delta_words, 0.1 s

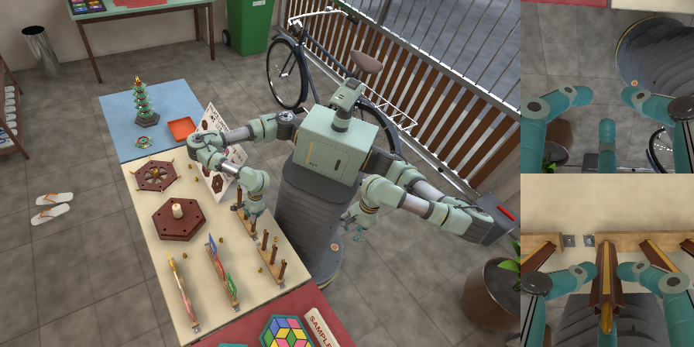R 44 1106 714, 0 100 0, 5 0 100, 23, tips 0 -20 147, 17 10 147, -17 10 147. L 394 939 561, 0 100 0, -88 0 47, 33, tips 0 24 147, 21 -12 147, -21 -12 147. Base. Camera 1241, 5 76 65, 100 -7 0

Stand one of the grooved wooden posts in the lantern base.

R down 4 tipaway 0 close 11t500506500i495497500m505497500 L right 0 close 1t500500500i500500500m500500500 B500500500
